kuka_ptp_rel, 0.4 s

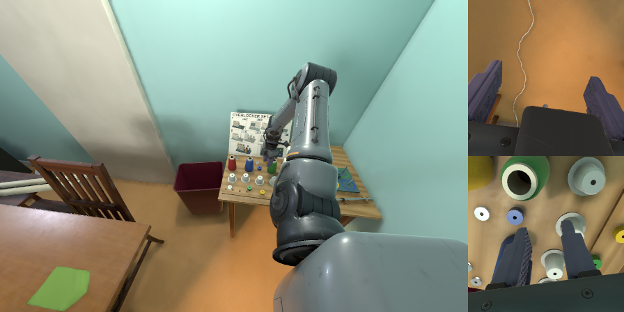R joints 23 121 -101 93 -14 25 56, 12 -743 125, 1 0 -100, -37 93 0, 35. L joints 15 -9 -29 82 -4 -99 34, 463 -7 9, 0 0 -100, 0 -100 0, 94. Torso joints 411. Base. Head -86 44. Camera 166 -82 799, 5 -72 -69, -100 -7 0

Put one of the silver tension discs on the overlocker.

R: PTP_REL {A1 -3.78, A2 -14.81, A3 3.55, A4 -23.68, A5 -0.52, A6 9.79, A7 -9.11}
